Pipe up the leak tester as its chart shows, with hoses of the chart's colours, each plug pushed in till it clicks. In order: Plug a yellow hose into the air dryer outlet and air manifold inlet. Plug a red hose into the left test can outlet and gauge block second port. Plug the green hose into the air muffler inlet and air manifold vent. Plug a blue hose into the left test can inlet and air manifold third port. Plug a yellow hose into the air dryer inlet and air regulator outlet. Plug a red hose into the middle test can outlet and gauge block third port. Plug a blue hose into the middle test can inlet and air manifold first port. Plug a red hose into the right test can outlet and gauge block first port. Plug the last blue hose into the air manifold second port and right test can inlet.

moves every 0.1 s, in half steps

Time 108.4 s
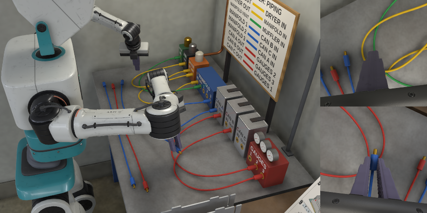C537 R515716470525591468417503445015e502639418 L472717610504591540600498495000e405642619

L479510502500498500500
L458522502501496502500
L434534505501492502500
L420540507501490502500
L427538505501492502500
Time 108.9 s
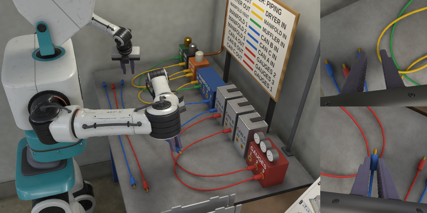C537 R515716470524591468417503445015e502639418 L459723612501591541600499500029e395646620

L447528503501494502500
L472514502
hold
hold
hold
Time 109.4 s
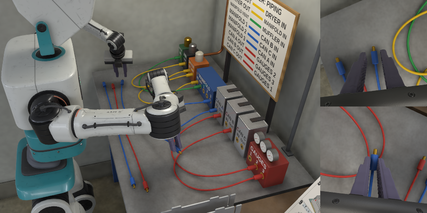C537 R515716470524591468417503445015e502639418 L452727612499591542600500503029e389648620

L501516498
L501530498
L499540498
L501544498
L500536500
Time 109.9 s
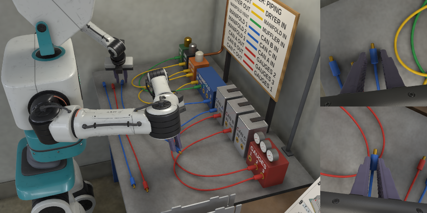C537 R515716470524591468417503445015e502639418 L452737612498591542600500503029e392649620

L500524500
hold
L500502500
hold
L500500500500500500471
Le504494501
